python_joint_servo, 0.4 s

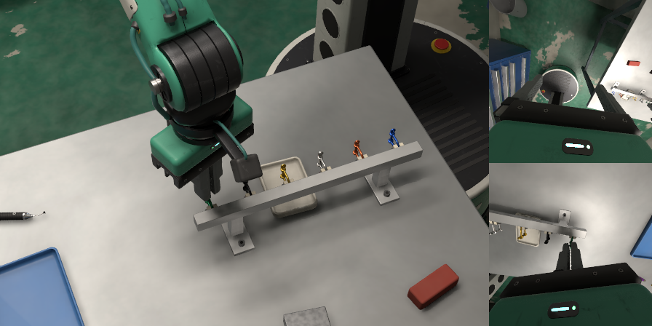R joints 8 119 -35 111 111 -57 169, 382 -608 79, 0 0 -100, 25 -97 1, 4. L joints 115 5 -90 74 -66 98 -109, 574 -73 321, 0 0 -100, 0 -100 0, 110. Torso joints 538. Camera 884 -813 887, -52 26 -82, 47 88 -1
right.servo_j([0.132, 2.081, -0.616, 1.937, 1.942, -0.994, 2.948])
right.gripper.move(0.004)
left.servo_j([2.014, 0.094, -1.579, 1.297, -1.153, 1.718, -1.908])
left.gripper.move(0.110)
torso.move(0.538)

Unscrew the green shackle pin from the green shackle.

right.servo_j([0.137, 2.077, -0.616, 1.937, 1.939, -1.000, 2.914])
right.gripper.move(0.000)
left.servo_j([2.014, 0.095, -1.579, 1.298, -1.153, 1.718, -1.908])
